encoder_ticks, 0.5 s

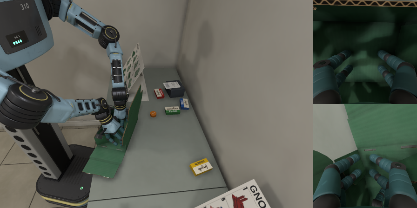R joints 63 11 -120 79 34 -61 -66, 453 -55 842, 44 -10 -89, -87 20 -45, 19, tips 18 -18 131, 19 17 131, -19 17 131, -19 -15 131. L joints 61 16 -113 70 70 -53 -23, 415 77 817, -1 0 -100, 0 100 0, 53, tips 19 34 131, 19 -36 131, -19 -35 131, -19 37 131. Torso joints 880. Base. Camera 662 -506 1524, -7 75 -66, 98 17 8
2761,2173,680,2945,2434,1359,1295,19,18,-18,131,19,17,131,-19,17,131,-19,-15,131,2741,2229,758,2848,2843,1443,1788,53,19,34,131,19,-36,131,-19,-35,131,-19,37,131,880,0,0,2048

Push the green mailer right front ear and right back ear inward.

2886,2388,682,3231,2604,1356,1165,0,18,7,120,19,-16,114,-19,-18,113,-19,17,113,2728,2220,756,2821,2848,1451,1773,63,19,39,131,19,-40,131,-19,-40,131,-19,39,132,880,0,0,2048
